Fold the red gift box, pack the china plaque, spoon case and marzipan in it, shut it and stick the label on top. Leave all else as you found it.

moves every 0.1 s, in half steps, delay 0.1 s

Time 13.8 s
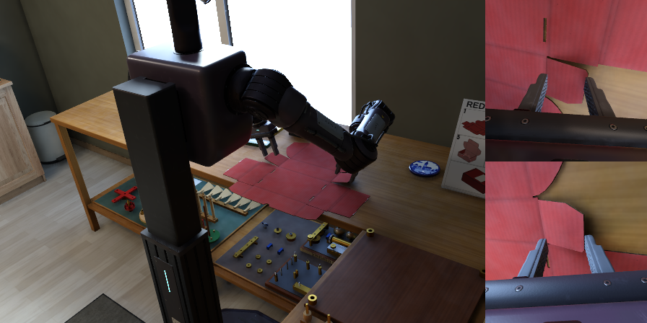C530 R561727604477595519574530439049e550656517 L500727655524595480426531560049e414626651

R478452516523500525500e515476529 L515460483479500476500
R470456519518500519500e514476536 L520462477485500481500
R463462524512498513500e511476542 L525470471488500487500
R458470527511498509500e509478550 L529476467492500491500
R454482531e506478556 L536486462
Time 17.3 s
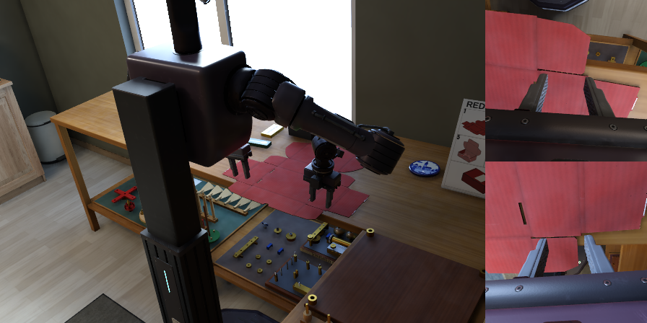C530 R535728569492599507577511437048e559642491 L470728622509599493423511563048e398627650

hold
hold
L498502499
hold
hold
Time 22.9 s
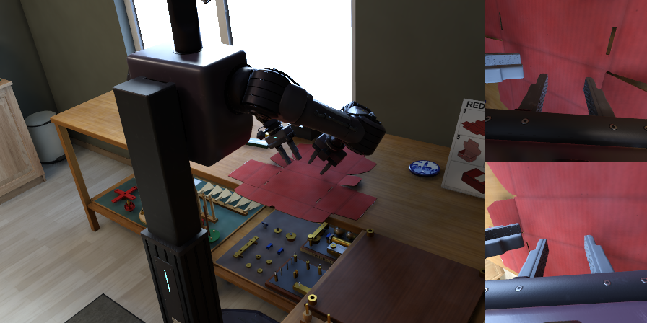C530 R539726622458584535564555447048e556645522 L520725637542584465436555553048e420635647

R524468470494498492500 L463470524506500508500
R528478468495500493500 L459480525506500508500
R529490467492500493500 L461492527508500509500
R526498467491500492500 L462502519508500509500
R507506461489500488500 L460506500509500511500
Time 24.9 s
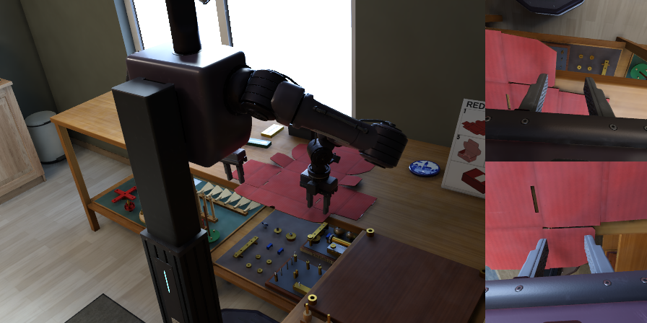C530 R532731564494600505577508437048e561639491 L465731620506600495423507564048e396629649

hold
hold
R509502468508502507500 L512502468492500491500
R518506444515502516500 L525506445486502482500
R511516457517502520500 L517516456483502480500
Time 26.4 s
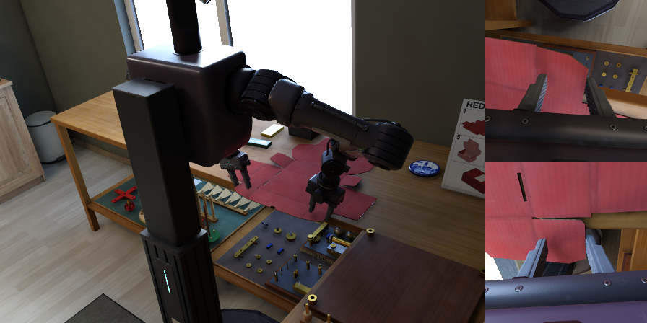C530 R532732559480597516574526438050e560632478 L471732611520597483426526562050e392632647

R485472511501500498500 L511470488500500500500
R480468517 L512468489502500501500
R475466523500498500500e512516550 L514468491502500501500
R468468533497498497500 L518466492502500501500
R470472535497500495500 L517470493503500503500
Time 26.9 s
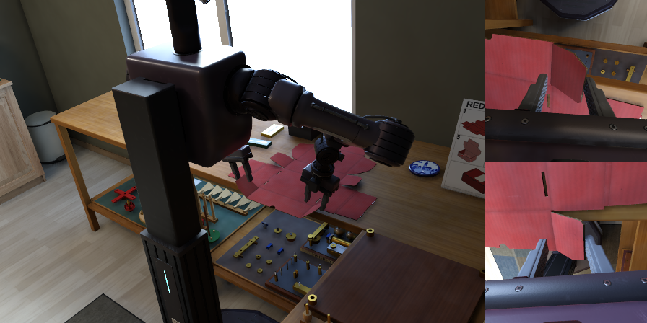C530 R529723563482597515575523438048e561631480 L474723609518597485425523562048e395630648

R479482521498500496500 L508482494503500503500
R490494505 L501494496
hold
hold
hold
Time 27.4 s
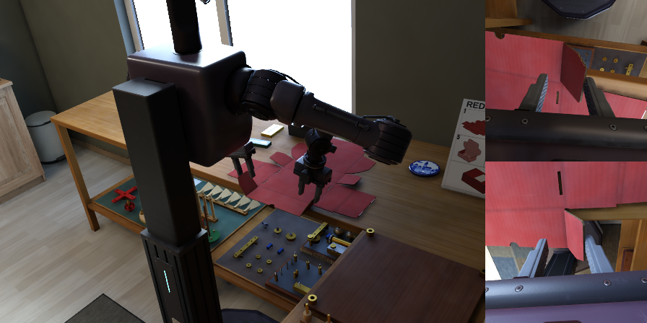C530 R525720567484598513575521437048e562634487 L476720609516598487425521563048e399629649

hold
R497504497 L500504500
R497506497
hold
hold
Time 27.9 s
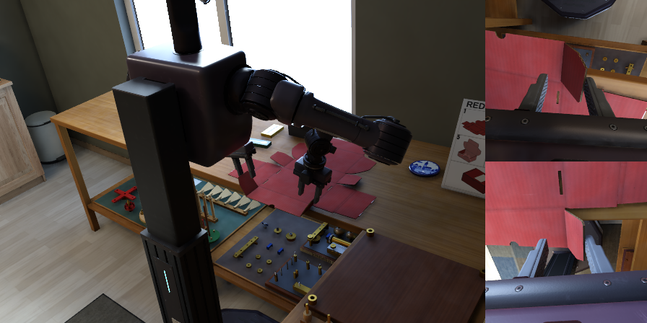C530 R525720567484598513575521437048e562634487 L476720609516598487425521563048e399630649

R497502497
hold
R490498502497500497500 L508498491502502504500
R478488516492502491500 L525488477508502509500e590500504
R469486526497502495500 L539486468506500505500
R465490531506500508500 L542490465494500492500
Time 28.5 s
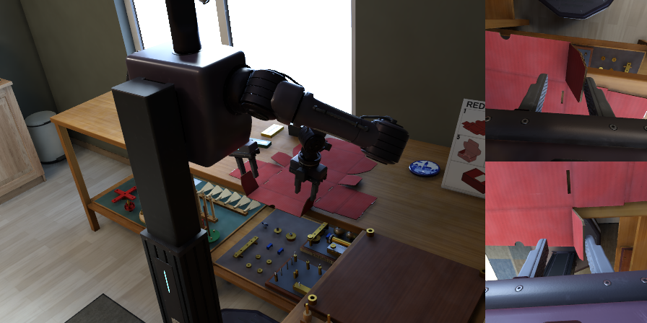C530 R522718569488599511575516436048e562637492 L480718606513599489425517564048e407630650

R461498529515500519500 L537498464485500481500
R456508528520500523500 L532508464480500477500
R460520524521500524500 L528520468479500476500
R469528523521500524500 L525530474480500474500
R478534518521500524500 L520534480480500474500
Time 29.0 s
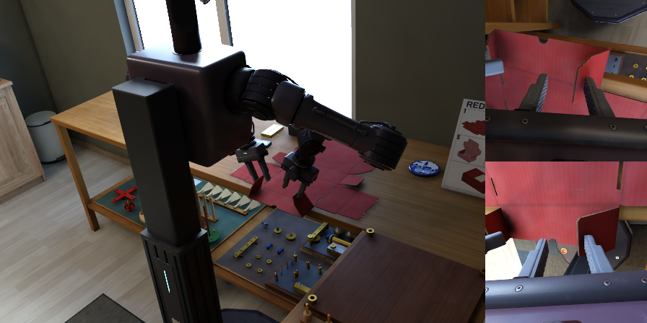C530 R512720577470592525570539440048e560639490 L490720597530592474430540559048e405634648

R485536511521500524500 L513536485479500476500
R490534505517500517500 L508534491485500481500
R493530502 L502530494494500489500
R496512499 L497512497500500497500
R504488493497500495500 L492488501505500504500
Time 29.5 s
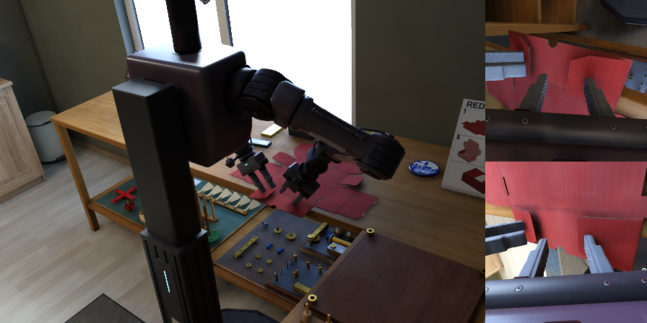C530 R509727580457582537563557447047e557642484 L494727594544582463438557553048e397639644

R512474486495500493500 L484470510506500508500
R519466479494500492500 L477464517506500508500
R525468471494500492500 L470468522505500507500
R532474470494500492500 L465476525505500507500
R533486468494500492500 L462486528508500507500
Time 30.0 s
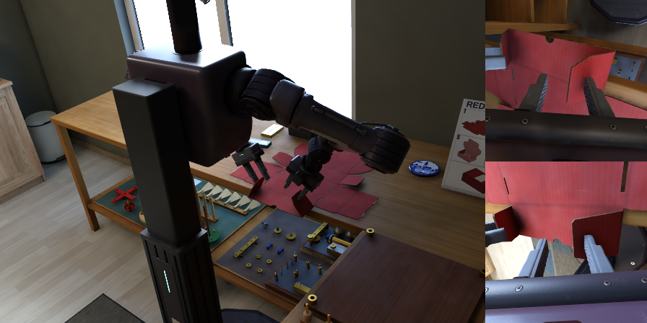C530 R515720576462586533566550444048e559636482 L488719599539586467434551555048e394634646

R532498470492500491500 L462498528509502508500
R534506482491500489500 L476504530509502511500
R539508505489500488500e513516554 L498508538511500515500
R549508530491500489500 L525510554511500512500e570494517
R563506550492500491500 L541506568506500508500
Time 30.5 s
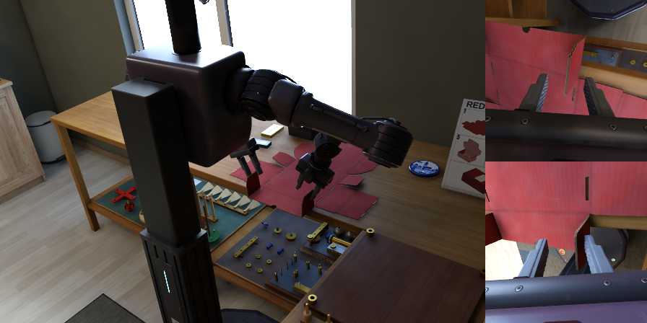C530 R525719573471592526570539440048e561632481 L484719609530592475430539560048e393630648

R570504559494500495500 L545504579505500507500
R572502558495500496500 L545502582505500504500
R577504549495500493500 L536506583506500505500
R583510539495500490500 L524510588508500507500
R584516529494500492500 L515514588508500507500
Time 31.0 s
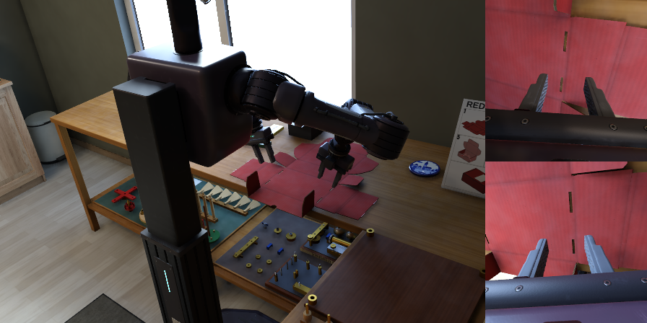C530 R546720589476595521572532439048e563636497 L496720632524595479428532561048e405628650

R580520528495500493500 L515518583506500505500
R571520531495500493500 L516522576505500507500
R563522531495500493500e492498605 L519524570503500505500
R545518524 L514518550503500503500
R519508509500500497500 L504510520
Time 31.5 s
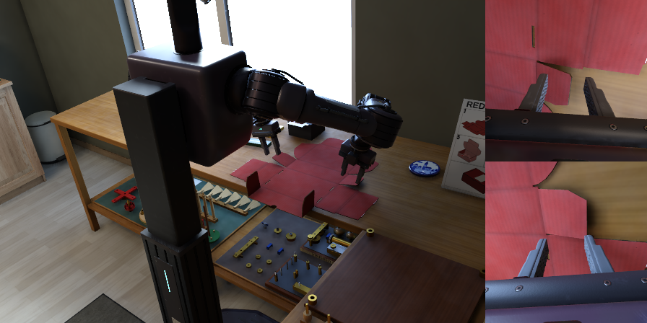C530 R567726598481597516574525437048e563636512 L502726654519597483426525563048e417627650

hold
L492500493502500501500
R493500496
hold
R495512496502500501500 L502510491498502499500
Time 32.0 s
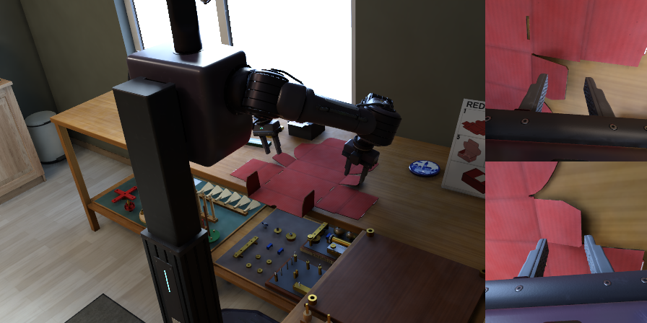C530 R568726598482597516574524437048e563636514 L502726655518597484426524563048e419627650

R502530489503500505500 L510518482495502496500
R499532489503502505500 L516518476495500496500
R487516499503500503500 L516510479
R479502508 L512502481
R477496511 L506498484
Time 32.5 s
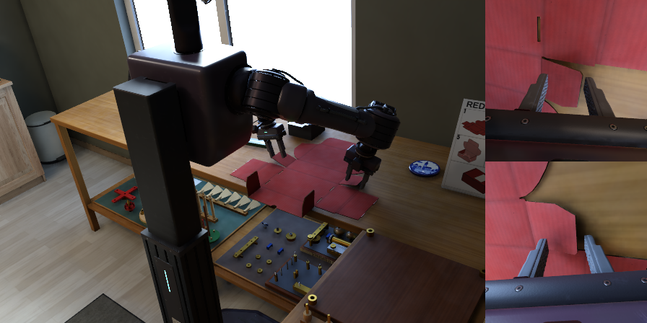C530 R568731598479596518573527437048e562638514 L507729652520596482427527563048e422629649

R478488510 L505494486
R479476508498500499500 L505486486502502501500
R477468511500498497500 L509480481503502503500
R473466516500498497500 L512478481
R473468516497500497500 L512478481502500504500
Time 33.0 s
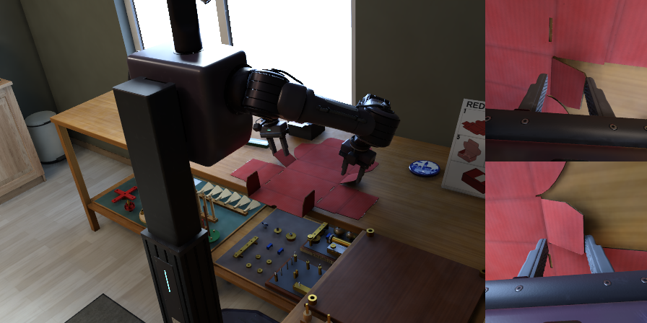C530 R566727600481597517573525437048e563637515 L509726650519597484427525563048e424628649

R470470519495500496500 L516476479505500507500
R466472521492498493500 L521474473506500508500
R465478522491498489500e484488587 L523478467509500511500
R462482525497500495500e487484579 L528484466505502504500
R459486528506500508500e488490556 L532488464494502492500
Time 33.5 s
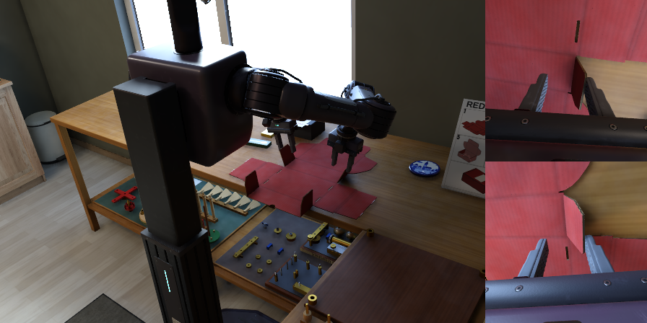C530 R559719606487599511575517436048e562635522 L515719645513599489425517564048e433625647

R458496530515500519500 L530498463483500483500
R458510530520500523500 L530510463479500479500
R460522524521500524500 L528520466479500476500
R466528521521500524500 L524528470479500476500
R474532514521500524500 L516534476479500476500
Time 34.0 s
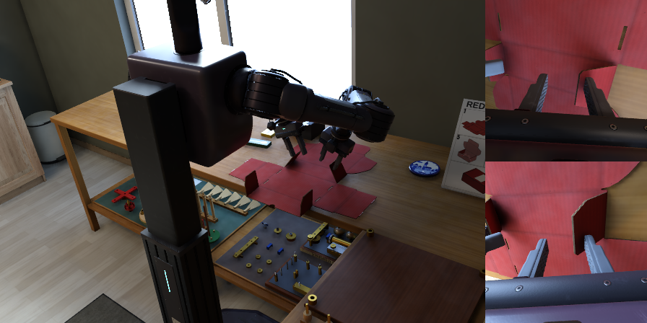C530 R548720615470592526570539440048e561637522 L526720635529592474430539560048e432630646

R482536508520500526500 L509536484479500476500
R486534504517500520500 L502534489485500481500
R489526501 L499526492492500491500
R493510496500500500500 L497510495498500499500
R498486493495500496500 L491488498505500504500e543484493
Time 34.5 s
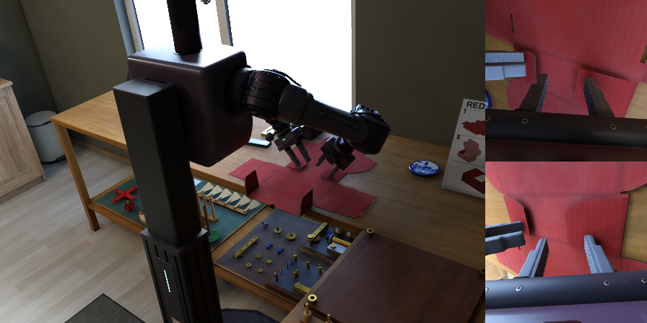C530 R545728618457582537562557447048e558644519 L529727633543582462438558553047e428638644

R505470486495500493500 L482472503506500508500
R514460478495500493500 L475462513506500508500
R521464470492500493500 L467466519506500508500
R526472470494498492500 L462474522505502507500
R528484468494498492500 L459486525506502508500
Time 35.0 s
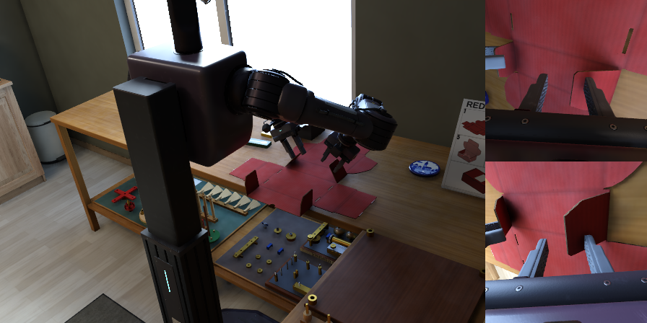C530 R550720613462587533565550443048e561640516 L524720637538586467434550556048e425632647

R529496467491500492500 L459498525508500509500
R515502465491500489500 L463502512509500511500
R496506456489500488500 L455508490511500512500
R485510436488500487500e502494504 L439510476512500513500
R488514407486500485500e506490481 L409512476512500516500
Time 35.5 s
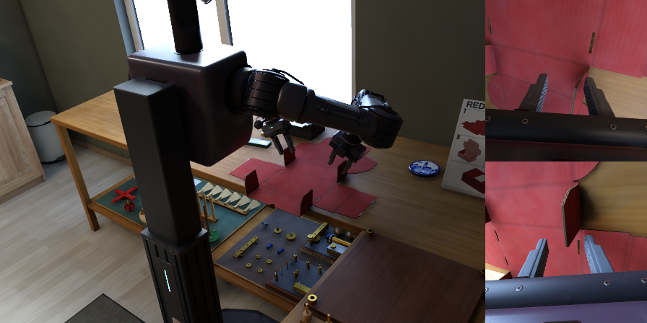C530 R555719604471592525570538440048e563636511 L514719640530592475430539560048e420628649

R508516397488500484500 L395516492514500518500
R533522402488500484500 L395524519514500518500
R554528409485500484500 L403528540514500518500
R560532414485500484500 L405532550514502518500
R554534420486500485500 L411536544514502515500
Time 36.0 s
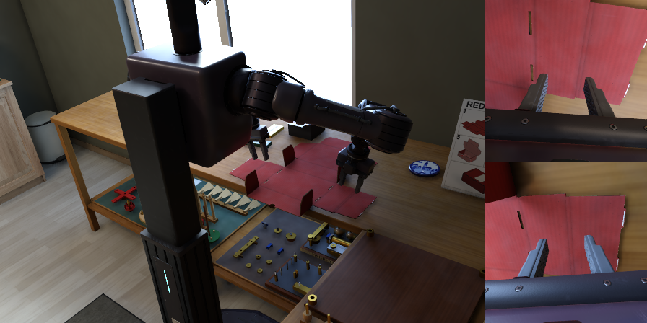C530 R563725578486598513575519436048e565632496 L487724644514598487426519564048e406626651

R540538421488500487500 L415538529512500513500
R523530438491500489500 L434532514509500511500
R508514470 L469514505
L492504501
hold
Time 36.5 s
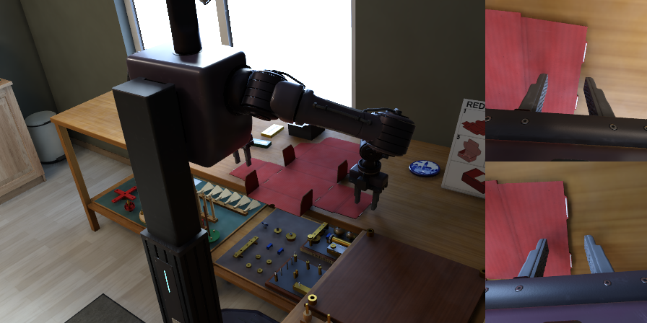C530 R571731564494600505576508435048e564630489 L472731650506600495425508565048e398626650

hold
hold
hold
R497498497 L495500496
hold
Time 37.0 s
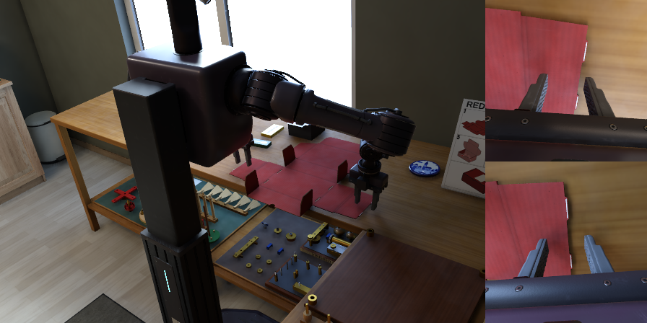C530 R571731564494600505576508435048e564630489 L472731650506600495425508565048e399626650

L496500499
hold
hold
R490510505 L494510500
R485518511 L493520505
R486520509 L495522503
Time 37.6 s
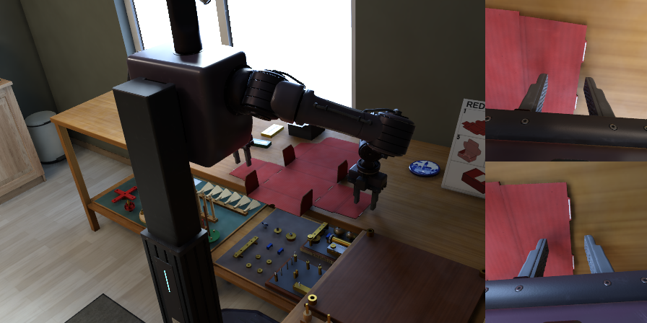C530 R570732565494600505576508435048e564630490 L472732651506600495425508565048e398626650

R493516502 L498516499
R495510496 L498510496
R495508496
hold
hold
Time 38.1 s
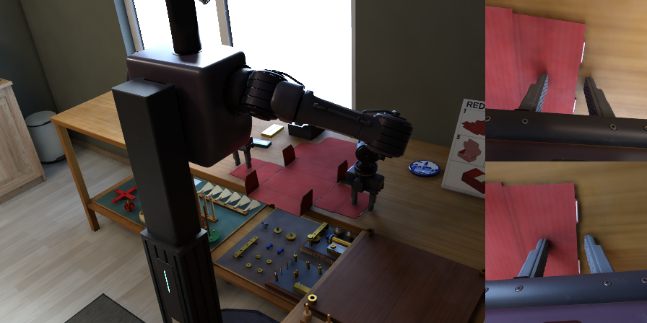C530 R569734566495600505576507435048e564632492 L471734651505600496425507565048e400627650

R492506501 L502504491
R486502507 L509502487
R481502510 L513502482e544506501
R485502508 L510500485
R489498504503500503500 L505498488495500496500
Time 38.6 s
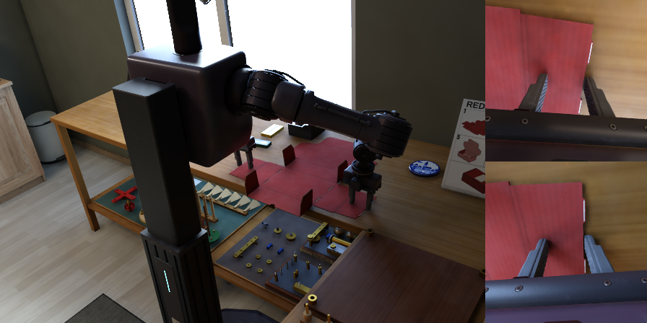C530 R567734568495600504576507435049e564633493 L473734650505600495425507565049e401627650

R492492501506500505500 L501492493495500493500
R493484502511500509500 L501484493492500491500
R493478502511500512500 L504476493489500488500
R492472503511500512500 L505470491489502488500
R489466506511498512500 L506466490489502488500
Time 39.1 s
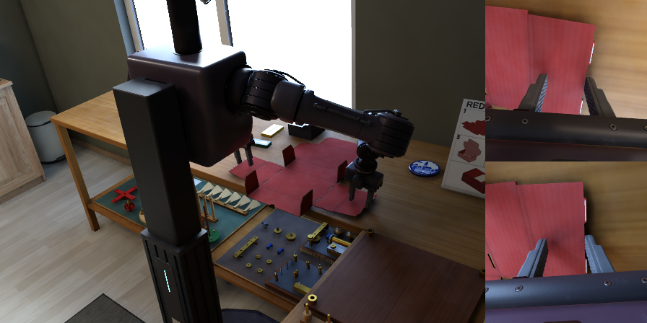C530 R567730568489599510575515435049e564631490 L474730649511599490425515564049e397626650

R484464510508498509500e507496525 L510464485492500491500
R480462514508500507500 L516464482494500492500
R474464520508500507500 L523464477494500492500
R476466519509500511500 L521466476492500491500
R493476502515500519500 L502476494485500481500
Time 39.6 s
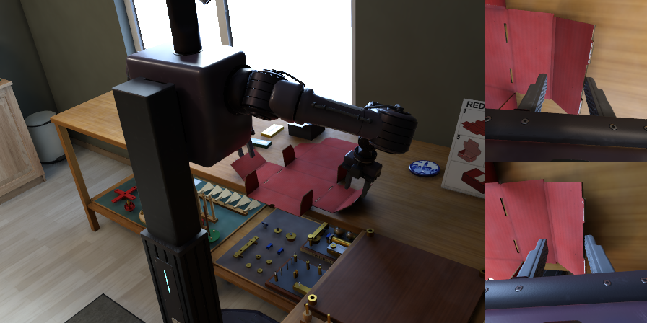C530 R563720571483597515574523436049e564627487 L477720646518597485426524563049e393622650

R516492482521500524500 L480492514479502476500
R524516473521500521500 L470516522480500477500
R522538474515500516500 L471538517485500481500
R520550477512500513500 L473550516488500484500
R517548480512500513500 L477548517489500488500
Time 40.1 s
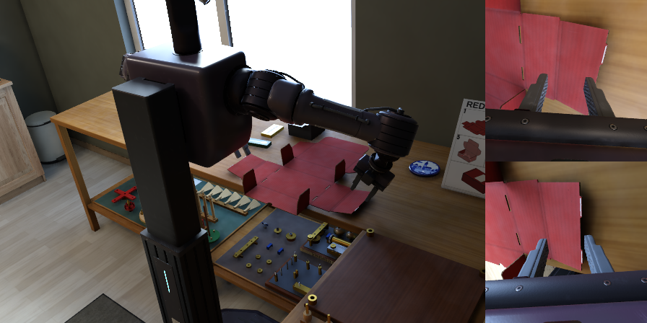C530 R568723567466589530567546442048e563626481 L473723650535589470433546558048e383623647

R510530485 L484530510494500492500
L493510499
R495500496501500498500 L495502496
hold
hold
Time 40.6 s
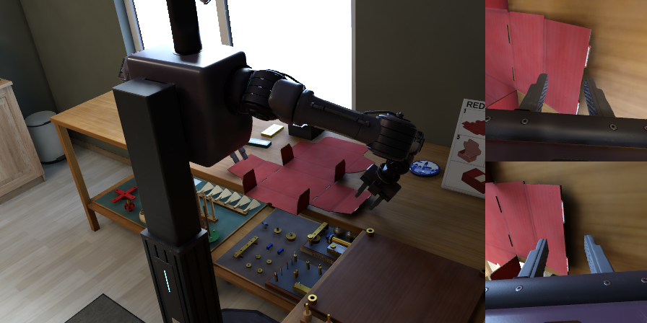C530 R570728565461586534565551444048e562628481 L470728652539586466435552556048e382625646

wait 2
R498502496
R498502496 L497502497
R497502497
hold
L497502497
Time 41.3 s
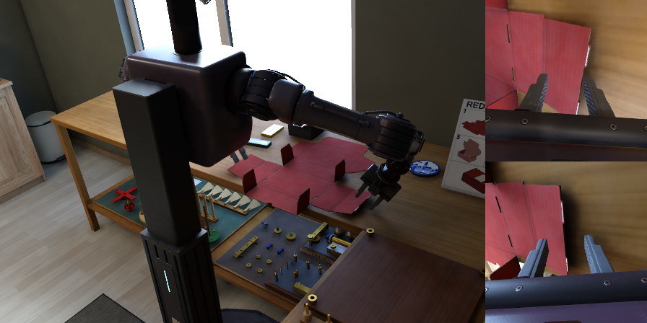C530 R570729565461586534565551444048e562628481 L470729652539586466435552556048e382625646

hold
R486502504503502503500 L498502499497500497500
R466504521508502509500 L501504498492502491500
R460504524511502512500 L505504497489502488500
R475502516511502512500 L507502492491500489500
R485492508508500507500 L510490485494500492500
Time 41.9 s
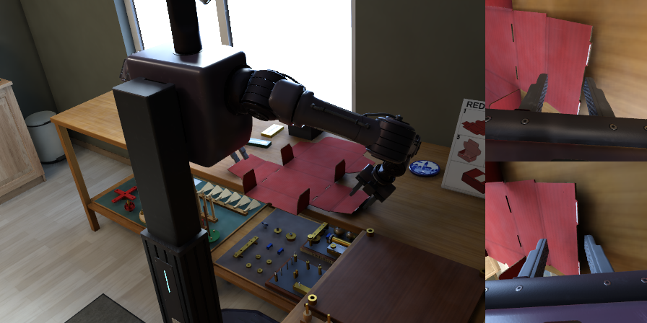C530 R565729569457582538562557446048e562630482 L472729652543582462439558554048e383626646

R481476510 L516476479
R467474522502500501500 L528476468
R455492535 L540492458
R454502537e506528556 L540502458
R468498525 L528498471
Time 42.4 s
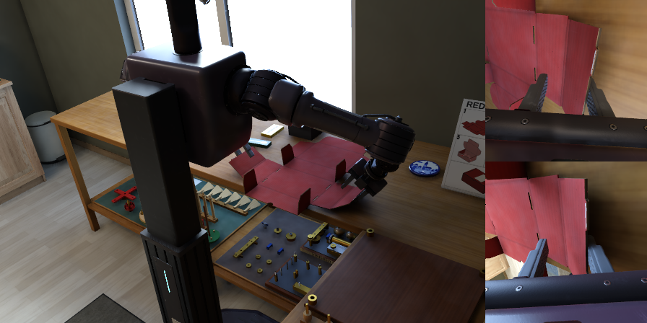C530 R559725574454579541559561448048e562631482 L477725647546579460441561552048e384627646

R478482516 L519482479
R475468513 L516468479
R474460514 L517460478
R474460517500500497500 L521460476502500501500
R472464523497500495500 L525464471503500503500e549494517
